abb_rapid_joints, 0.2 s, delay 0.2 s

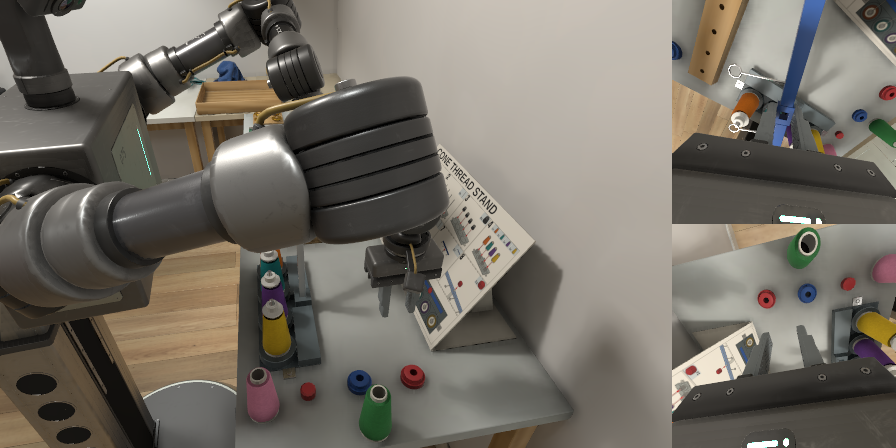R joints 118 29 -124 107 -65 18 -102, 519 -241 182, 0 0 -100, -100 6 0, 36. L joints 116 6 -106 110 -69 20 29, 444 38 215, 0 0 -100, 26 -97 0, 21. Torso joints 698. Base. Camera 291 -661 675, 22 79 -57, 96 -27 1
T_ROB_R: MoveAbsJ [118.0,28.7,-123.9,106.5,-64.6,17.9,-102.3], vmax, fine, tool0;
T_ROB_R: g_MoveTo 35.6;
T_ROB_L: MoveAbsJ [116.3,5.8,-105.8,109.8,-68.9,20.2,29.3], vmax, fine, tool0;
T_ROB_L: g_MoveTo 21.4;
Set_torso [697.9];
Set_base [0.0,0.0,0.0];

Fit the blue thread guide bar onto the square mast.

T_ROB_R: MoveAbsJ [118.0,28.8,-123.9,106.6,-64.6,17.9,-102.3], vmax, fine, tool0;
T_ROB_L: MoveAbsJ [119.5,5.7,-103.4,113.4,-68.8,23.3,51.6], vmax, fine, tool0;
T_ROB_L: g_MoveTo 0.0;
